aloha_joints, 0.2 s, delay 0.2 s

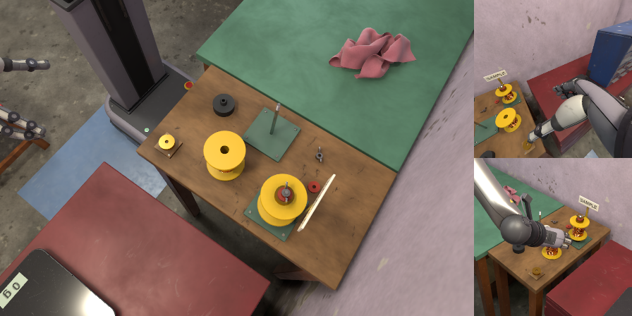R joints 154 -3 -70 122 -91 67 136, 388 -377 323, 51 57 -65, 62 -76 -18, 81, tips 13 -10 103, 18 89 104, 3 90 105, -11 90 102. Torso joints 764. Base. Camera 750 -402 703, -21 29 -93, 80 60 1
[2.684, -0.050, -1.225, 2.136, -1.585, 1.177, 2.368, 1.00, 0.013, -0.010, 0.103, 0.018, 0.089, 0.104, 0.003, 0.090, 0.105, -0.011, 0.090, 0.102, 0.764, 0.000, 0.000, 0.000]

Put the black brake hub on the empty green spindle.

[2.680, -0.033, -1.227, 2.123, -1.586, 1.179, 2.367, 1.00, 0.013, -0.010, 0.103, 0.018, 0.089, 0.104, 0.003, 0.090, 0.105, -0.011, 0.090, 0.102, 0.764, -0.011, 0.028, 0.075]
